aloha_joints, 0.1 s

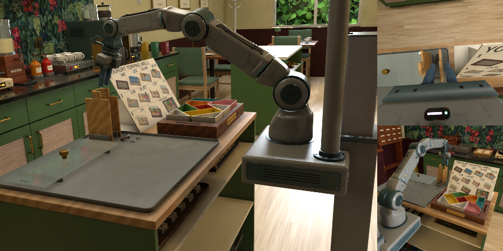R joints -6 50 -15 49 14 64 -7, 798 -4 228, 33 1 -94, 1 -100 0, 25. Torso joints 537. Base. Camera -136 1302 493, 38 -88 -28, -92 -39 -4
[-0.101, 0.867, -0.268, 0.848, 0.251, 1.111, -0.128, 0.23, 0.537, 0.000, 0.000, 0.000]

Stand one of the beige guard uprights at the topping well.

[-0.104, 0.859, -0.265, 0.899, 0.252, 1.069, -0.136, 0.23, 0.537, 0.000, 0.000, 0.000]
